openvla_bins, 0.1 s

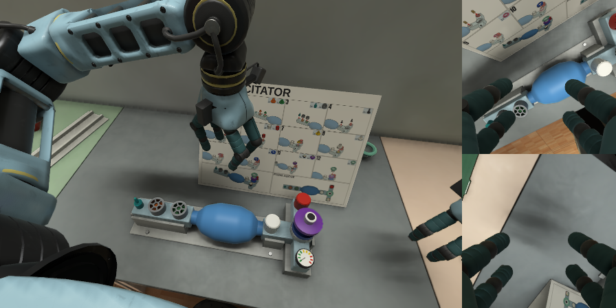R 369 147 393, -1 64 77, -93 28 -24, 55, tips 19 -35 131, 19 36 131, -19 36 131, -19 -36 131. L -9 -11 407, 0 64 77, 74 51 -43, 49, tips 18 32 131, 19 -33 131, -19 -33 131, -19 33 131. Base. Camera 528, 0 -64 -77

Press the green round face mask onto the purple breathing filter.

128 128 127 128 128 128 124 128 128 128 128 128 128 128 128 128 128 128 128 128 128 127 128 128 128 112 128 128 128 128 128 128 128 128 128 128 128 128 136 130 128
